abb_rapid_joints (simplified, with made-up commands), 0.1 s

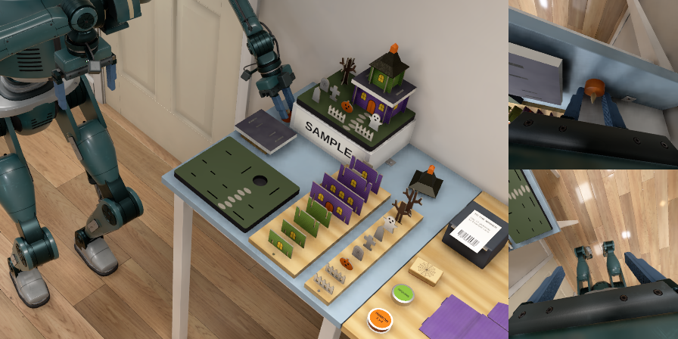R joints 122 22 -86 102 -57 98 -97, 351 -34 293, 0 0 -100, 0 -100 0, 110. L joints 48 99 -74 106 66 -33 -143, 418 547 13, 56 13 -82, -23 97 0, 34. Torso joints 329. Base. Camera 1472 -595 1320, -50 50 -71, 63 77 9
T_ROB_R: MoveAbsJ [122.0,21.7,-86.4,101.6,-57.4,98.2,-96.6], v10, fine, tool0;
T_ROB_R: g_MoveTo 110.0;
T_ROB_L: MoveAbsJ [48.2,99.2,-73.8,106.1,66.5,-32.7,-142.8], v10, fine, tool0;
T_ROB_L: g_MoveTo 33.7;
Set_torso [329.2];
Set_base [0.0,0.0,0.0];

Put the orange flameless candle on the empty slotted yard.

T_ROB_R: MoveAbsJ [122.1,21.7,-86.4,101.5,-57.4,98.3,-96.7], v10, fine, tool0;
T_ROB_L: MoveAbsJ [54.5,99.3,-78.5,106.4,66.9,-34.2,-144.0], v300, fine, tool0;
T_ROB_L: g_MoveTo 0.0;
